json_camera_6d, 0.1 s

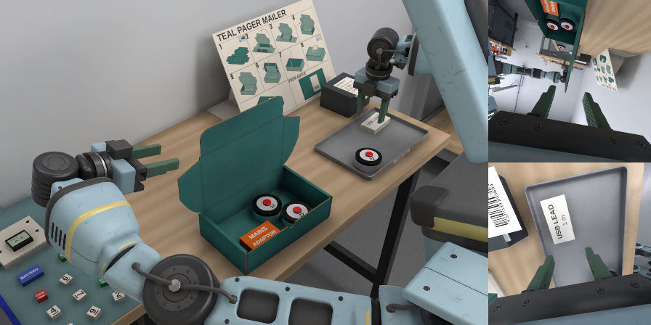R 354 -136 1384, 0 79 61, 73 42 -54, 57. L -153 -10 932, 73 -18 65, -65 -46 61, 50. Base. Camera 824, 1 -79 -62
{"right": {"position": [0.354, -0.136, 1.384], "rotation": [0.680, -0.452, 0.577, 0.733, 0.416, -0.538], "gripper": 0.057}, "left": {"position": [-0.153, -0.010, 0.932], "rotation": [-0.186, 0.871, 0.455, -0.652, -0.456, 0.605], "gripper": 0.050}, "base": [0.000, 0.000, 0.000]}

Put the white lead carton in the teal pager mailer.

{"right": {"position": [0.368, -0.148, 1.407], "rotation": [0.669, -0.461, 0.583, 0.743, 0.412, -0.527], "gripper": 0.057}, "left": {"position": [-0.152, -0.010, 0.933], "rotation": [-0.186, 0.871, 0.455, -0.652, -0.456, 0.606], "gripper": 0.050}, "base": [0.000, 0.000, 0.000]}
